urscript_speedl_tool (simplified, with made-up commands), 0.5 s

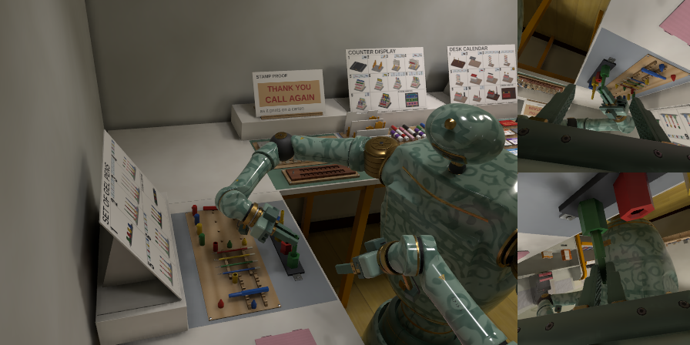R 142 801 939, 88 42 -22, 24 0 97, 10. L 266 704 750, -34 71 62, -88 0 -48, 80. Base. Camera 901, 3 53 85, 100 -5 0

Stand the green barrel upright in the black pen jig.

right: speedl(in_tool([0.001, 0.000, -0.001, 0.00, -0.01, 0.00]), a=5)
right: rq_move(210)
left: speedl(in_tool([0.000, 0.000, 0.000, 0.00, 0.00, 0.00]), a=5)
left: rq_move(70)
set_base([0.000, 0.000, 0.000])
